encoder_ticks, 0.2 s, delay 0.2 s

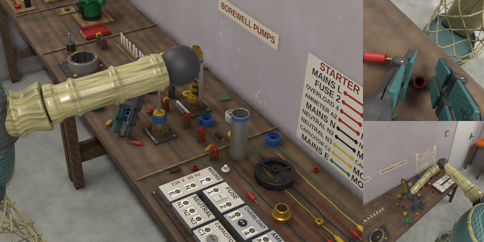R joints 101 29 55 104 -56 -84 -135, 566 -110 32, -60 -16 -79, -27 96 0, 32. Torso joints 639. Base. Camera -387 -1409 1248, 56 58 -59, 72 -70 -1
3202,2382,2673,3233,1410,1090,515,32,639,0,0,2048

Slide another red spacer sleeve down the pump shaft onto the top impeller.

3201,2383,2675,3234,1409,1088,516,0,638,0,0,2048
